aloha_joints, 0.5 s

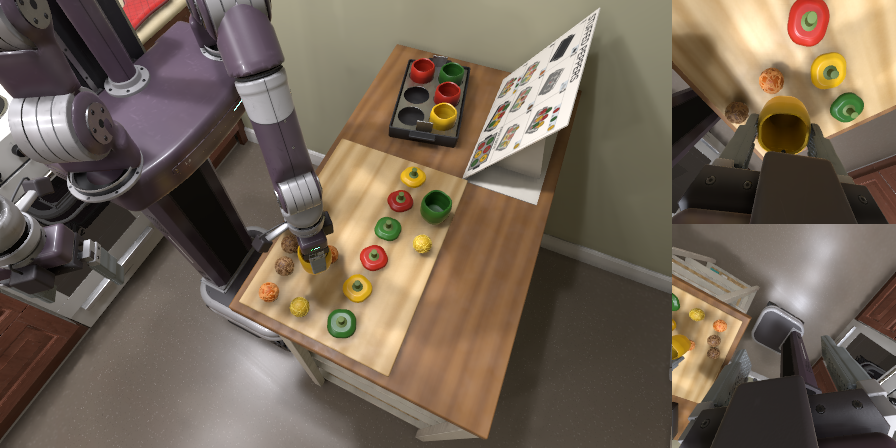R joints 61 -17 29 136 0 32 -13, 157 -362 315, 0 0 -100, -74 -67 0, 94. L joints -40 46 25 80 0 28 88, 391 -95 129, 0 0 -100, 73 -68 0, 64. Torso joints 885. Base. Camera 628 -365 846, -27 42 -86, 89 45 -6
[-0.705, 0.808, 0.439, 1.404, 0.004, 0.489, 1.527, 0.69, 1.060, -0.299, 0.501, 2.365, 0.003, 0.566, -0.226, 1.00, 0.885, 0.000, 0.000, 0.000]

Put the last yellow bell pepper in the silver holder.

[-0.443, 0.573, 0.550, 1.676, -0.003, 0.352, 1.280, 0.65, 1.062, -0.298, 0.502, 2.365, 0.004, 0.565, -0.229, 1.00, 0.885, 0.000, 0.000, 0.000]
